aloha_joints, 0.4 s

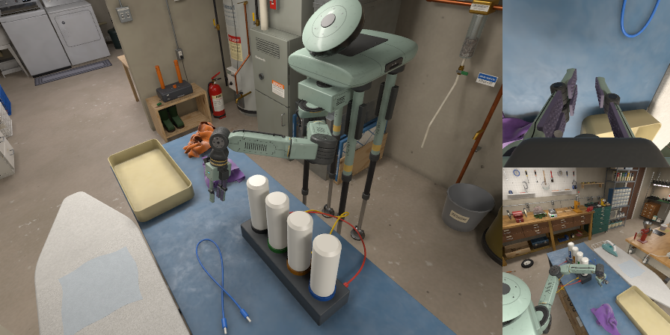R joints -54 107 78 95 -96 -89 -136, 797 40 104, 27 2 -96, 96 5 27, 28. Torso joints 602. Base. Camera 1132 824 922, -42 -65 -64, -79 61 -9
[-0.945, 1.862, 1.368, 1.662, -1.680, -1.557, -2.377, 0.23, 0.602, 0.000, 0.000, 0.000]

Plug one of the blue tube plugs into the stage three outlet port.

[-0.742, 1.826, 1.459, 1.235, -1.692, -1.638, -2.579, 0.23, 0.602, 0.000, 0.000, 0.000]
